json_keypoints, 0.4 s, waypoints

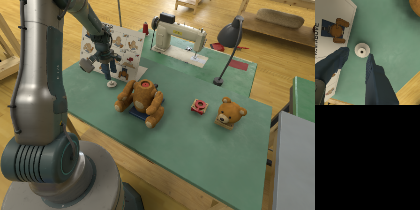R 584 78 940, 0 1 -100, -99 16 0, 48. Base. Camera -94 -281 1551, 65 6 -75, 17 -98 6
{"arm": {"points": [583.4, 76.2, 1059.5, 617.5, 72.2, 939.6, 550.1, 83.3, 939.5]}, "base": [0.0, 0.0, 0.000]}

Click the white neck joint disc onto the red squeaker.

{"arm": {"points": [586.1, 77.5, 1009.8, 618.7, 74.1, 890.0, 555.2, 84.6, 889.7]}, "base": [0.0, -0.1, 0.000]}
